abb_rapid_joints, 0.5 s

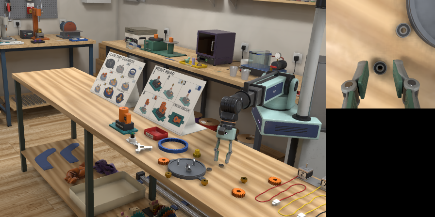R joints -58 90 44 39 5 -72 163, 358 530 36, 9 31 -95, 96 -28 0, 34. Torso joints 613. Base. Camera 504 1917 707, 8 -94 -32, -99 -10 5
MoveAbsJ [-57.9,89.9,43.6,38.7,5.3,-72.0,163.4], vmax, fine, tool0;
g_MoveTo 33.7;
Set_torso [612.7];
Set_base [0.0,0.0,0.0];

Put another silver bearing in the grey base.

MoveAbsJ [-58.0,88.1,43.3,38.4,5.4,-70.2,163.3], vmax, fine, tool0;
